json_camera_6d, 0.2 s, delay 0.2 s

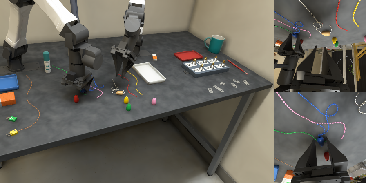R -220 -17 963, -12 81 57, 93 29 -22, 34. L -71 -69 962, -36 93 -8, 90 33 -28, 23. Camera 582, 12 -81 -57
{"right": {"position": [-0.220, -0.017, 0.963], "rotation": [0.340, -0.505, 0.793, 0.933, 0.285, -0.219], "gripper": 0.034}, "left": {"position": [-0.071, -0.069, 0.962], "rotation": [0.230, 0.170, 0.958, 0.903, 0.329, -0.275], "gripper": 0.023}}

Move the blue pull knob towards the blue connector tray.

{"right": {"position": [-0.220, -0.016, 0.963], "rotation": [0.336, -0.508, 0.793, 0.934, 0.285, -0.213], "gripper": 0.018}, "left": {"position": [-0.071, -0.069, 0.962], "rotation": [0.231, 0.169, 0.958, 0.903, 0.329, -0.276], "gripper": 0.023}}
